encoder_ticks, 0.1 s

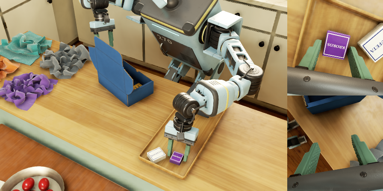R joints 145 60 -90 132 105 -76 -8, 411 -180 119, 21 31 -93, 97 -18 16, 60. L joints 124 55 -87 74 81 -83 37, 640 454 22, 24 9 -97, 31 -95 -1, 51. Torso joints 336. Base. Camera 1298 907 987, -55 -52 -65, -68 73 -1
3692,2733,1030,3547,3246,1178,1963,60,3461,2675,1053,2891,2966,1103,2472,51,336,0,0,2048

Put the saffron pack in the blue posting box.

3692,2733,1029,3547,3246,1178,1963,60,3461,2674,1053,2891,2966,1103,2472,48,336,0,0,2048
